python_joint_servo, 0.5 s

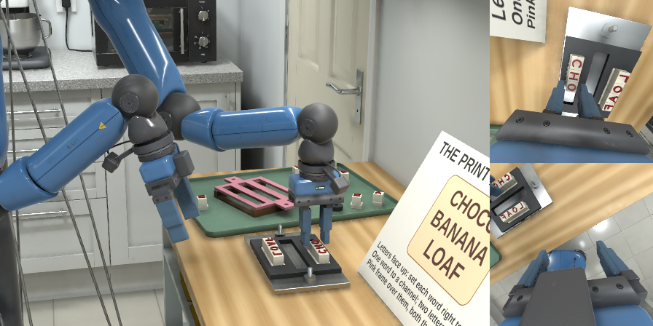R joints -10 -8 138 0 -110 0, 405 -158 149, 34 6 -94, 17 -99 0, 94. L joints -16 27 75 0 -102 135, 579 74 50, 1 0 -100, -87 -49 -1, 28. Torso joints 742. Base. Camera 866 -1338 661, -28 91 -31, 96 29 0
right.servo_j([-0.178, -0.138, 2.411, -0.005, -1.924, 0.003])
right.gripper.move(0.094)
left.servo_j([-0.278, 0.473, 1.317, -0.002, -1.780, 2.365])
left.gripper.move(0.028)
torso.move(0.742)
base.move(0.000, 0.000, 0.000)

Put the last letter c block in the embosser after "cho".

right.servo_j([-0.181, -0.139, 2.411, -0.006, -1.924, 0.004])
left.servo_j([-0.135, 0.404, 1.460, 0.002, -1.861, 2.016])
